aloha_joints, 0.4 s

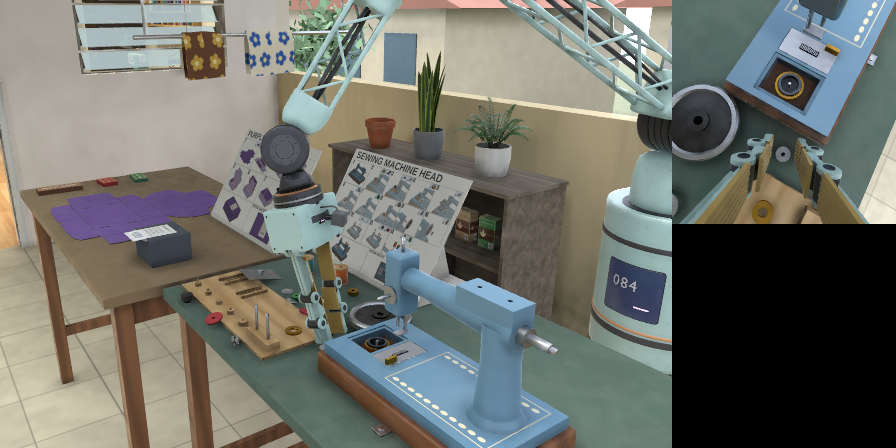R joints 21 52 95 14 44 36, 771 -222 58, -11 23 -97, 93 37 -2, 35. Torso joints 164. Base. Camera 1348 634 610, -54 -78 -32, -82 57 -1
[0.367, 0.908, 1.659, 0.248, 0.776, 0.633, 0.20, 0.164, 0.000, 0.000, 0.000]

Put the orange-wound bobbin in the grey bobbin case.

[0.372, 0.909, 1.675, 0.269, 0.745, 0.641, 0.20, 0.164, 0.000, 0.000, 0.000]
